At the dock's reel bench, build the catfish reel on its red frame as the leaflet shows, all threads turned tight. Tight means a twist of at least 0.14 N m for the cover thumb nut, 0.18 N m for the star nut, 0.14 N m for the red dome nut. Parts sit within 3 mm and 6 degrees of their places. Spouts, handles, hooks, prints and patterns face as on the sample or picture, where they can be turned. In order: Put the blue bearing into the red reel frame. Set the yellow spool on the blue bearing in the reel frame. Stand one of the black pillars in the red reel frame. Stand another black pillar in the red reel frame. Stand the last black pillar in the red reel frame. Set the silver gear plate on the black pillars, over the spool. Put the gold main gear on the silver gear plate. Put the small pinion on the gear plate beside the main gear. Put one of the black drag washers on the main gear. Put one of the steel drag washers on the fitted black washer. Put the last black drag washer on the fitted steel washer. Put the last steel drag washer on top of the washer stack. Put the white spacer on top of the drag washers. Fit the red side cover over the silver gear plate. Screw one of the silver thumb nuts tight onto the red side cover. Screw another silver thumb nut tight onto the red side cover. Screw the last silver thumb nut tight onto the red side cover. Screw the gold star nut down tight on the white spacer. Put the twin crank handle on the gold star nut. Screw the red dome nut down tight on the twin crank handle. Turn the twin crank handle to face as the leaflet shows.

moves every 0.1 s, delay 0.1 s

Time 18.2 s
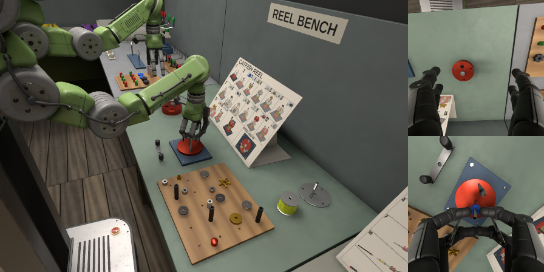C535 R500631432500600500553500585011t518486630i518513630m482506628r482494627e443581382 L452598520500600500466500594126t518574647i518426647m482426647r482574647e401562469

R499517498
R499509499
hold
hold
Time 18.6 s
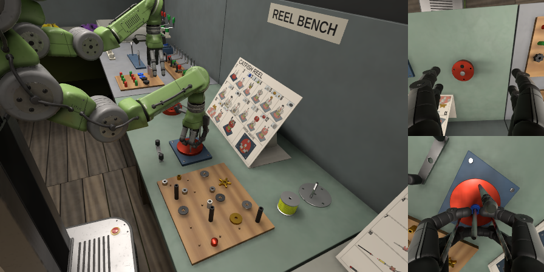C535 R500638432500600500553500585011t518486630i518513630m482506628r482494627e442583381 L453598520500600500466500594126t518574647i518426647m482426647r482574647e401562469

hold
R500500499
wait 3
Rt500507496i500489494m500495497r500505497
Rt500503499i500495498m500498499r500502499
Rt500499500i500501500m500501500r500499500
hold
Rt500498500i500502500m500502500r500498500
